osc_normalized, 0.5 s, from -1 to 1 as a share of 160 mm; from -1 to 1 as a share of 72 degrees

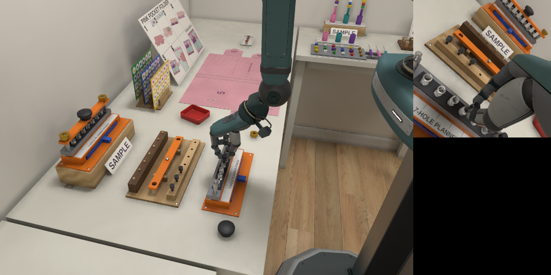R 476 -55 888, 0 0 -100, 99 -17 0, 2, tips 15 33 124, 17 56 126, 6 44 63. Base. Camera 469 657 1486, 6 -79 -60, -100 -8 0

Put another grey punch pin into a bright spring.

[-0.001, 0.002, -0.086, 0.000, 0.000, 0.000, 1.00, 0.000, 0.000, 0.000, 0.000, 0.000, 0.000, 0.000, 0.000, 0.000, 0.000, 0.000, 0.000]
